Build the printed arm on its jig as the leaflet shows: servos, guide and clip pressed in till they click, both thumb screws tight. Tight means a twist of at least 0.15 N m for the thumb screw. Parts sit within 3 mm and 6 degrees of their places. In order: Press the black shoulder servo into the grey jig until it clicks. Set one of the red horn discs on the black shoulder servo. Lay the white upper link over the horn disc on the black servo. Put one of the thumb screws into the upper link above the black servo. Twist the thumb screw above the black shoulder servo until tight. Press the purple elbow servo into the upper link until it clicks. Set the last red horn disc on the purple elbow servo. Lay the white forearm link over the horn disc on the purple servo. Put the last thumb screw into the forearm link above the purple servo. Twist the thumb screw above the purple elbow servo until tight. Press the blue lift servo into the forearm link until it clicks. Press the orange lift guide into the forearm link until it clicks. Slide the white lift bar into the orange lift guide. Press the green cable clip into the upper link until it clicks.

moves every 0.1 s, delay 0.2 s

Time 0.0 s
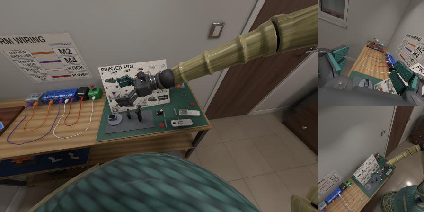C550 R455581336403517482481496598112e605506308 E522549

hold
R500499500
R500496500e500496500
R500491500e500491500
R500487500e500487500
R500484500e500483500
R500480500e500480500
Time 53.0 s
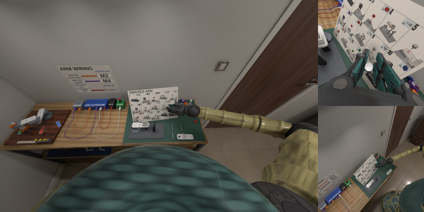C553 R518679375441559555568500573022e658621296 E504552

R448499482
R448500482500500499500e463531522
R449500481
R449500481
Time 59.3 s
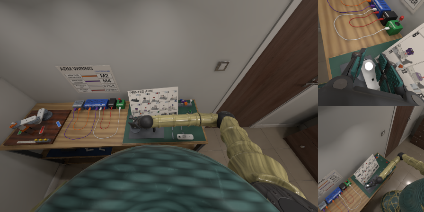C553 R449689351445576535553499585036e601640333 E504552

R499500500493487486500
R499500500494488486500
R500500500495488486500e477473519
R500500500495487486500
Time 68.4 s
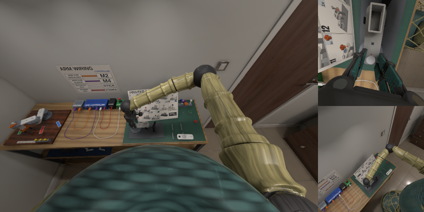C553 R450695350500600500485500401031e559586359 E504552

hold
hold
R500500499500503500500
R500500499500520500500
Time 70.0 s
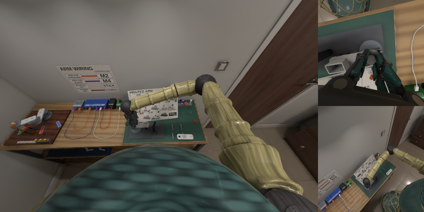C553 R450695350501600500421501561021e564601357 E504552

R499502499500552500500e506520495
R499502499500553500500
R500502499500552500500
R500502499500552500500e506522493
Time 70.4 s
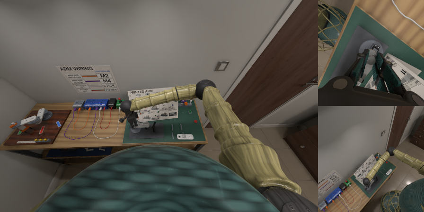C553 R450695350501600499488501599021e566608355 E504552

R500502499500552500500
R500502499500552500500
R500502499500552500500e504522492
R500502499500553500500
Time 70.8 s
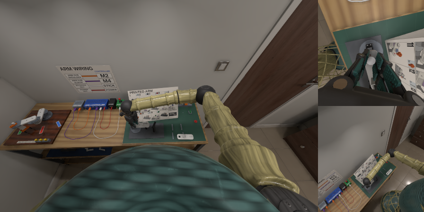C553 R450695350501600499562500579021e569616352 E504552

R500502499500553500500e504525490
R500502499500552500500
R500502499500553499500e501525489
R500502499500554499500
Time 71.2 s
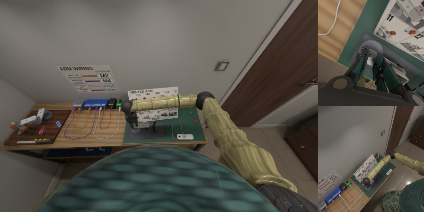C553 R450695350500600499599500511021e570626348 E504552

R500502499500555500500e501528486
R500503499500555500500
R500503499500555500500
R500503499500553500500e498529483
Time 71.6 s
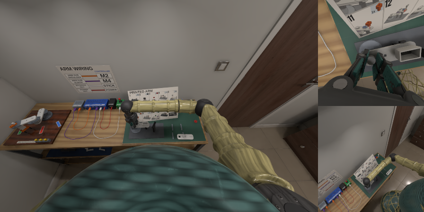C553 R450695350500600499576500435021e570637343 E504552

R500502499499536500500
R500502499499515500500
R500502499500503499500
hold
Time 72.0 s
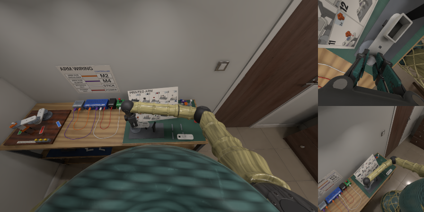C553 R450695350500600499532499405021e570645338 E504552

hold
hold
R500501499499500500510
R500500499
R500499499500498500500
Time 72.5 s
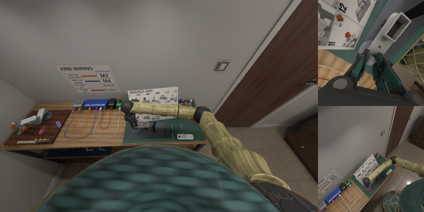C553 R450695350500600500532499405021e570645338 E504552

R500498500500481500500
R500499501500460500500
R500500501500448501500e502475514
R500500500500445501500
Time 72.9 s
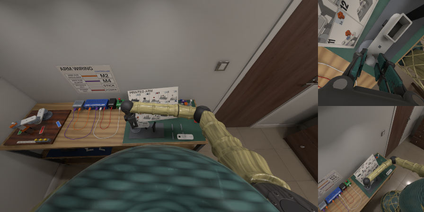C553 R450695350501600499550499414031e570640342 E504552

R500499499499446500500e500475513
R500499500499446500500
R500499501500446501500
R500499500500447501500e499479509
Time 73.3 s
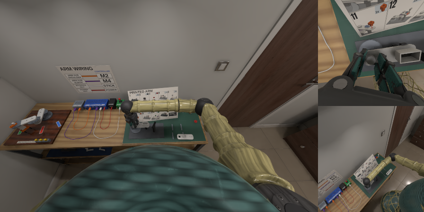C553 R450695350501600499598499478031e570628347 E504552

R500499500499448500500
R500500500499449500500
R500499500500449501500e497479508
R499500499500448501500
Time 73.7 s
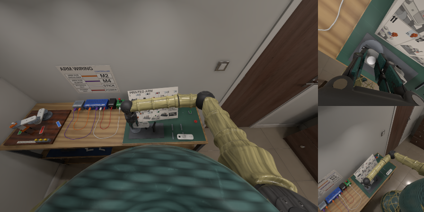C553 R450695350501600499583500555031e569618352 E504552

R500499500499448500500e496482506
R500499501500448500500
R499500500500449501500e496483505
R499499500500449500500
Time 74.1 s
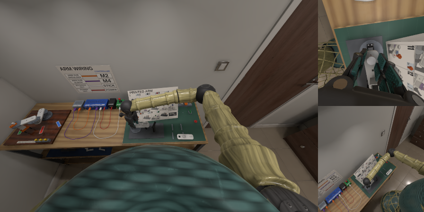C553 R450695350501600499520501598031e567610354 E504552

R500500500499448500500e495485504
R500499500499448500500
R500500499500448500500
R500499500500448501500e496486503
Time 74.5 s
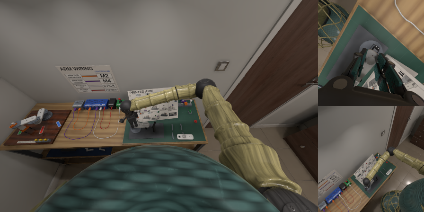C553 R450695350501600499445501583031e565603356 E504552

R500500500500448500500
R500499500500448500500
R500500500499449500500e496489502
R500500500499449501500
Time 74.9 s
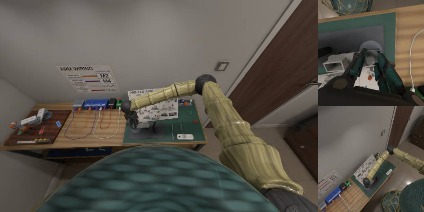C553 R450695350501600500402501519031e562595358 E504552

R500500500500448501500
R500499500500448500500e494487502
R499499499500448500500
R499500499500448500500
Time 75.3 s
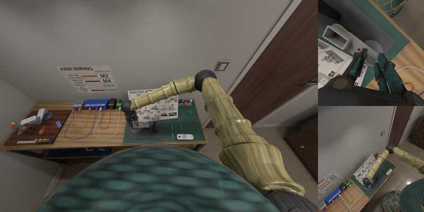C553 R450696350500600499417500444031e561590359 E504552

R500500500500449500500e496492501
R501499501500464500500
R501500500500485500500
hold
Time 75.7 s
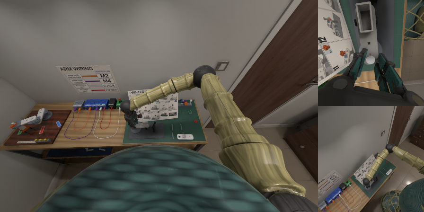C553 R450695350501600499478499402031e559586359 E504552

R499500499500500500488
hold
hold
hold
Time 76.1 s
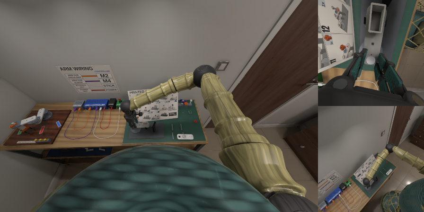C553 R450695350501600500485500401021e559586359 E504552

R500500500500501500500
R500500500500516500500
R500501500500537500500
R500501500500549500500e506510499
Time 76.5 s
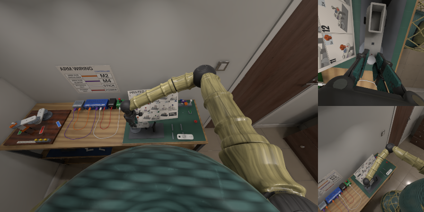C553 R450695350501600499482500402021e559586359 E504552

R500501499500552500500
R500502499500552500500e506515498
R499502499500552500500
R500502500500552500500
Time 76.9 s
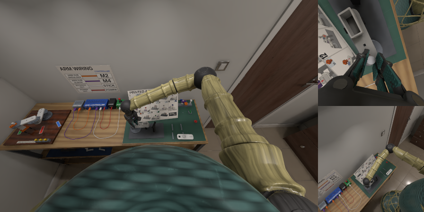C553 R450695350500600500421500439021e561591359 E504552

R499503500500552500500e505517497
R499503500500552500500
R500503499500552500500
R500503500500552500500e505519496
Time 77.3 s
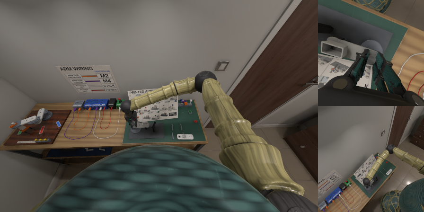C553 R450695350500600500401501513021e563597358 E504552

R499503499500552500500
R499503499500552500500
R499503500500552500500e505520495
R499503500500552500500
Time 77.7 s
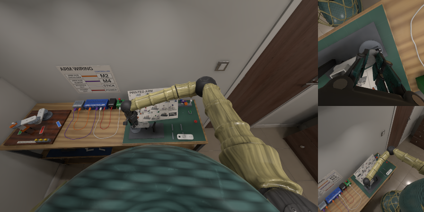C553 R450696350501600500439501579021e565603356 E504552

R499502500500552500500
R500502500500553500500e505520494
R500502500500552500500
R500502500500552500500e504523492
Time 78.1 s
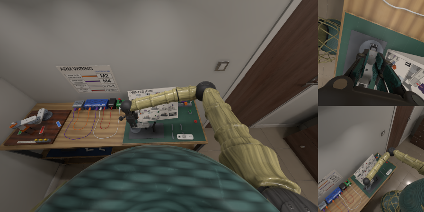C553 R450695350501600499513501599021e568611354 E504552

R500503500500552500500
R500503500500552500500
R500503500500552499500e503524491
R500503500500553499500
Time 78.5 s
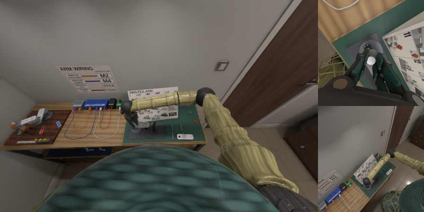C553 R450696350500600499580500560021e569620351 E504552

R500503500500553500500
R500503500500553500500e502527487
R500503500500554499500
R500503500500555499500
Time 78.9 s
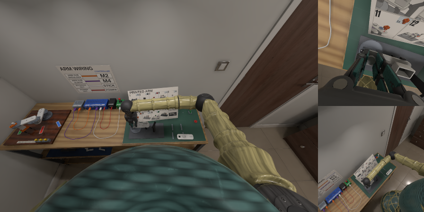C553 R450695350500600499599500485021e570630346 E504552

R500503499501555499500e500529484
R500503499501555500500
R500503500500540500500
R500503500499518500500
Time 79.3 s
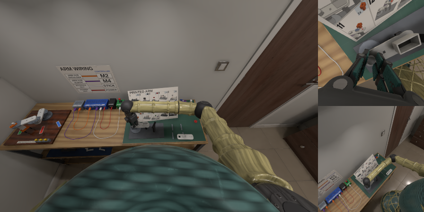C553 R450695350500600499556499417021e570642340 E504552

hold
hold
R500502499
R500501499500500500510
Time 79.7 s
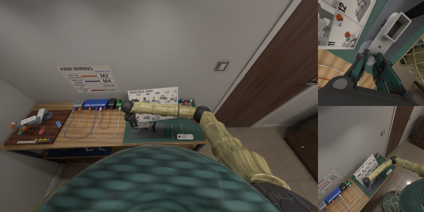C553 R450696350500600499532499405021e570644339 E504552

hold
R500500500500496500500
R500498500500477500500
R500499500500456500500e501478513
R500499500500447500500
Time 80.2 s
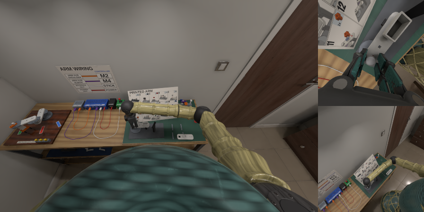C553 R450696350500600499538499408031e570642340 E504552

R500499500500445500500e500475514
R500499500500446501500
R500500500499446501500
R500499501499447500500e498476511
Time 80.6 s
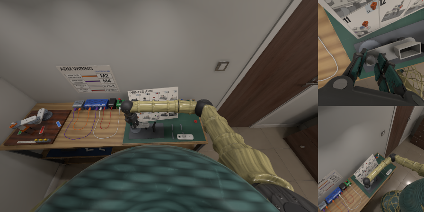C553 R450695350501600500593499463031e570631346 E504552

R499499500500448500500
R500500500500448501500
R500499500499448501500e498479508
R500499500499448500500
